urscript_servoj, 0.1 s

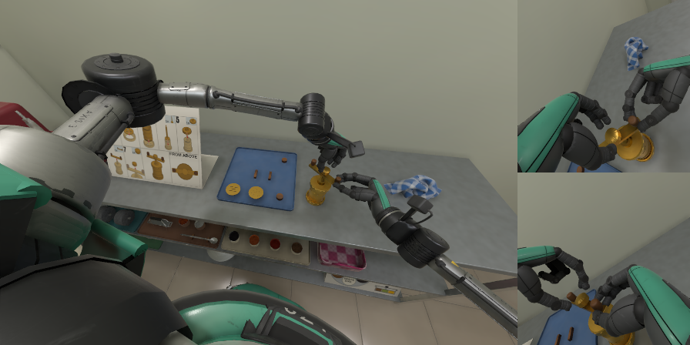R joints 21 55 -50 116 -15 -14 144, 476 -58 149, 24 92 -30, 97 -25 1, 11, tips 16 33 124, 24 59 126, 6 60 125, -10 43 55, -22 42 51. L joints 96 33 -101 104 62 -52 48, 501 -10 179, 0 0 -100, -83 56 0, 30, tips 15 -24 124, 23 -69 126, 7 -69 125, -10 -41 65, -22 -39 59. Torso joints 307. Base. Head 23 46. Camera 101 32 560, 59 27 -76, 39 -92 -2
servoj([0.3606, 0.9588, -0.8745, 2.0222, -0.2703, -0.2391, 2.5111]) # right
rq_move(226) # right
set_thumb([0.016, 0.033, 0.124]) # right
set_index([0.024, 0.059, 0.126]) # right
set_middle([0.006, 0.060, 0.125]) # right
set_ring([-0.010, 0.043, 0.055]) # right
set_little([-0.022, 0.042, 0.051]) # right
servoj([1.6669, 0.5752, -1.7624, 1.8140, 1.0791, -0.9114, 0.8459]) # left
rq_move(175) # left
set_thumb([0.015, -0.024, 0.124]) # left
set_index([0.023, -0.069, 0.126]) # left
set_middle([0.007, -0.069, 0.125]) # left
set_ring([-0.010, -0.041, 0.065]) # left
set_little([-0.022, -0.039, 0.059]) # left
set_torso([0.307])
set_base([0.000, 0.000, 0.0000])
set_head([0.4012, 0.8001])

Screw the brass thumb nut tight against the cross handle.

servoj([0.3603, 0.9585, -0.8743, 2.0215, -0.2702, -0.2379, 2.5114]) # right
rq_move(255) # right
set_thumb([0.016, 0.049, 0.119]) # right
set_index([0.023, 0.053, 0.124]) # right
set_middle([0.006, 0.051, 0.122]) # right
set_ring([-0.011, 0.044, 0.055]) # right
set_little([-0.022, 0.042, 0.050]) # right
servoj([1.6460, 0.4701, -1.7397, 1.8225, 0.8969, -1.2323, 1.3864]) # left
rq_move(176) # left
set_ring([-0.010, -0.041, 0.066]) # left
set_little([-0.021, -0.039, 0.059]) # left
set_base([0.000, 0.000, -0.0001])
